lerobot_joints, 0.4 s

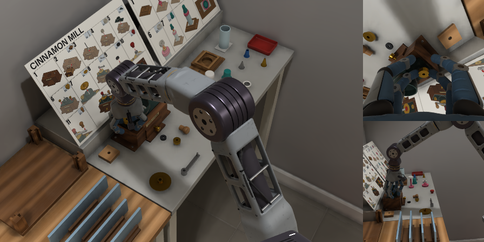R joints 13 28 92 -7 50 -58, 912 -167 94, 15 -14 -98, 65 76 0, 30, tips 18 -23 147, 18 23 147, -18 18 146, -18 -18 146. Torso joints 314. Camera 251 534 1194, 36 -55 -75, -83 -55 1
{"j1.pos": 13.3, "j2.pos": 27.6, "j3.pos": 92.2, "j4.pos": -7.3, "j5.pos": 49.9, "j6.pos": -58.2, "grip.pos": 24, "thumb_x.pos": 18.1, "thumb_y.pos": -23.2, "thumb_z.pos": 146.6, "index_x.pos": 18.4, "index_y.pos": 23.1, "index_z.pos": 146.7, "middle_x.pos": -18.4, "middle_y.pos": 17.6, "middle_z.pos": 145.6, "ring_x.pos": -18.4, "ring_y.pos": -17.7, "ring_z.pos": 145.7, "t1.pos": 314.4}

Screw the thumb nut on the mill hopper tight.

{"j1.pos": 10.0, "j2.pos": 33.9, "j3.pos": 81.5, "j4.pos": -13.6, "j5.pos": 63.4, "j6.pos": -2.9, "grip.pos": 24, "thumb_x.pos": 18.1, "thumb_y.pos": -23.1, "thumb_z.pos": 146.6, "index_x.pos": 18.4, "index_y.pos": 23.1, "index_z.pos": 146.8, "middle_x.pos": -18.4, "middle_y.pos": 0.9, "middle_z.pos": 138.7, "ring_x.pos": -18.4, "ring_y.pos": -0.8, "ring_z.pos": 138.8, "t1.pos": 314.4}
